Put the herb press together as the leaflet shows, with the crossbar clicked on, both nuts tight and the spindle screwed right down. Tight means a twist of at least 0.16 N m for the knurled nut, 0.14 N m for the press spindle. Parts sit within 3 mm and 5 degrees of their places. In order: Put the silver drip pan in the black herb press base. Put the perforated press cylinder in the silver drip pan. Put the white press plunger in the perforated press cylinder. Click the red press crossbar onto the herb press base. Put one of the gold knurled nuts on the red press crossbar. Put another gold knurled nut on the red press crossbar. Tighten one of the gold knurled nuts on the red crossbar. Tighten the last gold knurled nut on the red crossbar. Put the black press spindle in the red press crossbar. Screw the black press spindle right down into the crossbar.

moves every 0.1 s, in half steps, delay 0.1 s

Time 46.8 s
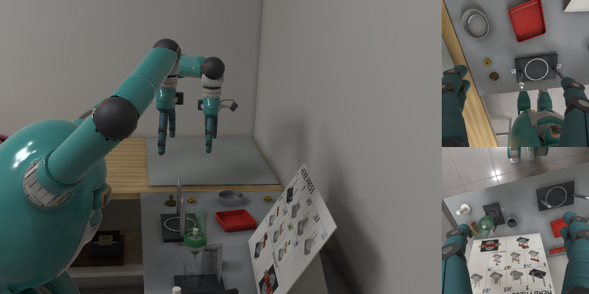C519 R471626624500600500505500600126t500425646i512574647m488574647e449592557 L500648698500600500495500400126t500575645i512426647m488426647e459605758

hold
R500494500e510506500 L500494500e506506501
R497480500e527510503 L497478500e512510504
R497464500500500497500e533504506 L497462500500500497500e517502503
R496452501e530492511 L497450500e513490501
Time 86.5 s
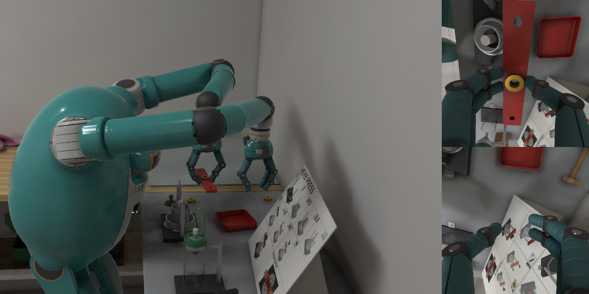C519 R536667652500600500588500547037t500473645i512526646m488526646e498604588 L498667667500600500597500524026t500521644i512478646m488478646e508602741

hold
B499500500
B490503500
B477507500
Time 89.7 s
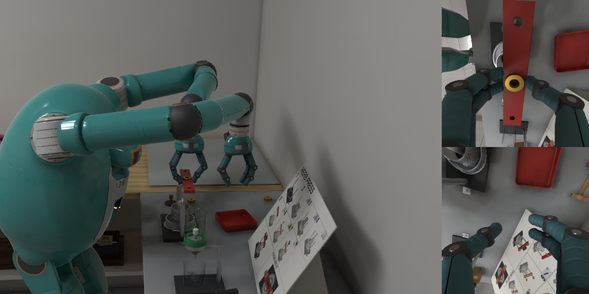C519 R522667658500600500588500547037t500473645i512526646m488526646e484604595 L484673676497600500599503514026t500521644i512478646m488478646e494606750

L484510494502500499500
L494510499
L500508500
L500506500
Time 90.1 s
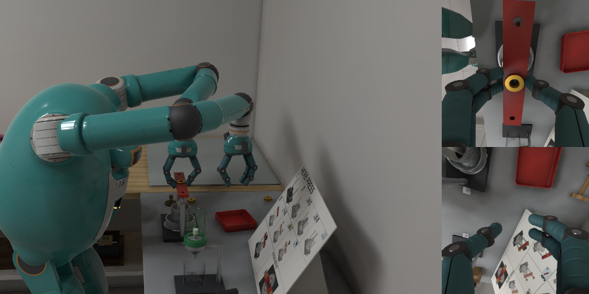C519 R522667658500600500588500547037t500473645i512526646m488526646e484604595 L480675675499600502599501514026t500521644i512478646m488478646e496607746

L500506500
L500508500
L500512500
L500516500
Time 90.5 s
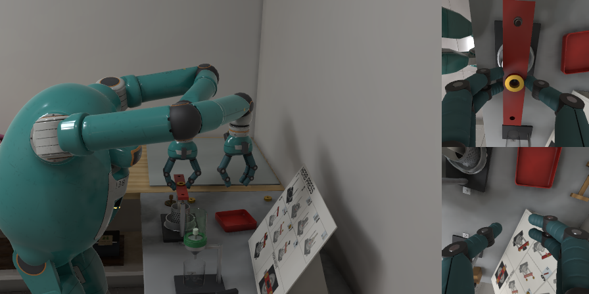C519 R522667658500600500588500547037t500473645i512526646m488526646e483603595 L480677675499600502599501514026t500521644i512478646m488478646e496609746

L500518500
L500518500
L500512500
hold
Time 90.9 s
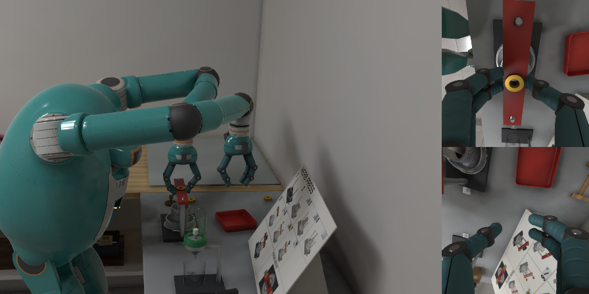C519 R522667658500600500588500547037t500473645i512526646m488526646e484603595 L480681675498600502599501514026t500521644i512478646m488478646e496611745

hold
L500502500
L500504500
hold
L500504500
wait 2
L500506500t500488496i500511497m500510497
L500506500500498500500t500499500i500501500m500501500
Lt500501500i500499500m500499500
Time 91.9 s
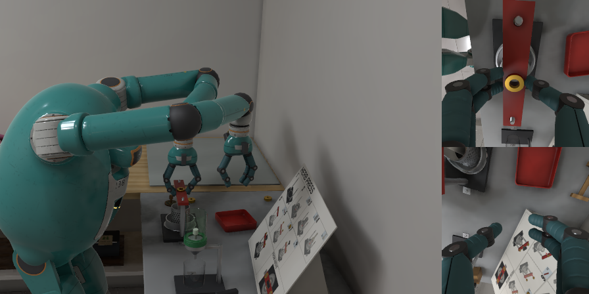C519 R522667658500600500588500547037t500473645i512526646m488526646e484604595 L480681675499600502599501514026t500521644i512478646m488478646e496611746

L500504500500502500500t500502500i500497500m500497500
L500500500t500503500i500497500m500497500
L500494500
L500486500i500499500m500499500
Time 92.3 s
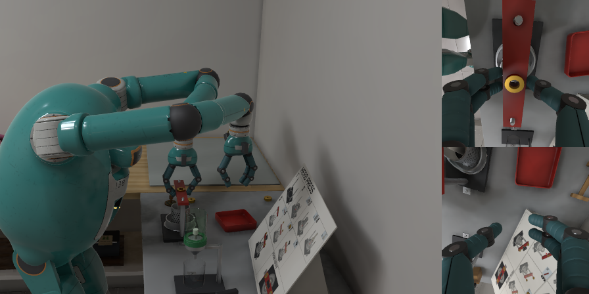C519 R522667658500600500588500547037t500473645i512526646m488526646e484604595 L480682675498600502599501513032t500524645i512475646m488475646e496611745

L500480500t500502500
L500478500499500498500t500502500
L499480498496500498500t500502500i500499500
L499488498m500499500
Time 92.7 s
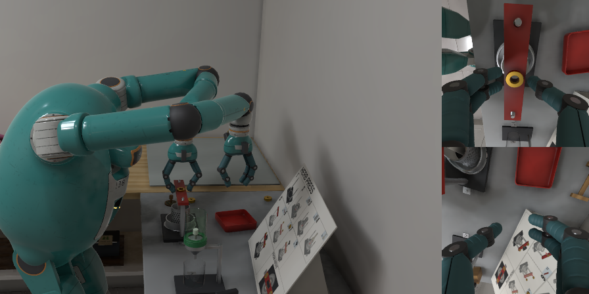C519 R522667658500600500588500547037t500473645i512526646m488526646e483603595 L480678675499600502599501513035t500526645i512474646m488474646e496609746

hold
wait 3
Lt500496500i500504500m500504500
hold
Li500504500m500504500
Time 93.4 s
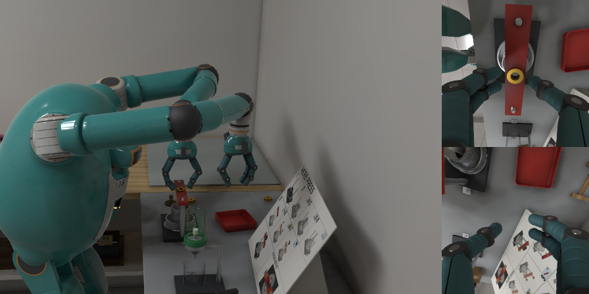C519 R522667658500600500588500547037t500473645i512526646m488526646e483603595 L480677674500600500599500513036t500527645i512474646m488473646e495608747

Lt500496500i500504500m500504500
Li500504500m500504500
Lt500496500i500504500m500504500
Lt500496500i500504500m500504500
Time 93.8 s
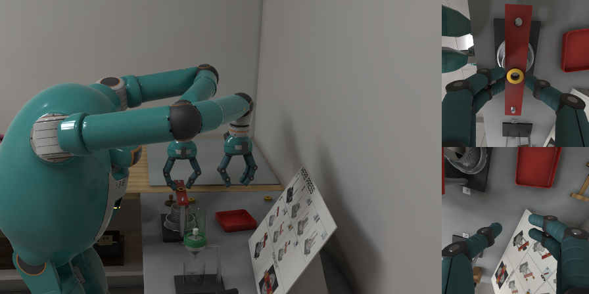C519 R522667658500600500588500547037t500473645i512526646m488526646e483603595 L480677674500600500599500513025t500521645i512479646m488479646e495608747

Li500504500m500504500
Lt500496500i500504500m500504500
Lt500496500i500504500m500504500
Li500504500m500504500
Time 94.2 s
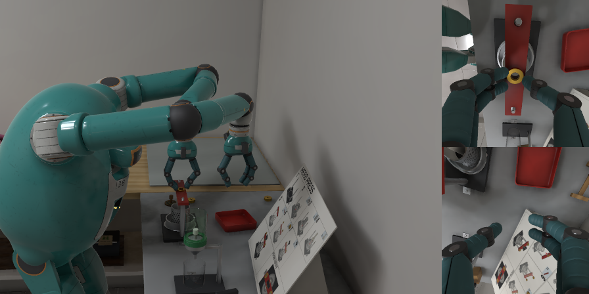C519 R522667658500600500588500547037t500473645i512526646m488526646e483603595 L480677674500600500599500513016t500517645i512484646m488484646e495608747

Lt500496500i500504500m500504500
Li500504500m500504500
Lt500497499i500503499m500502499
Lt500487494i500511496m500510496
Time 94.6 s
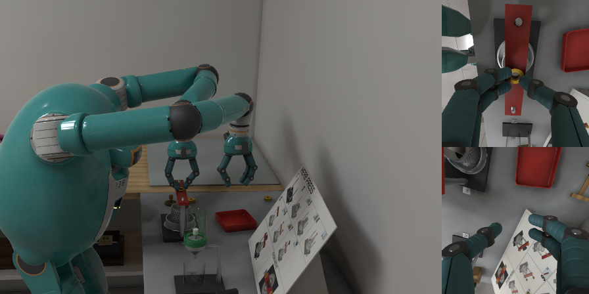C519 R522667658500600500588500547037t500473645i512526646m488526646e483603595 L480677674500600500599500513009t500513645i512487646m488487646e495608747

Lt500490496i500508497m500507497
Lt500492497i500507498m500507498
Lt500496499i500504499m500504499
L500502500t500507503i500496502m500495502
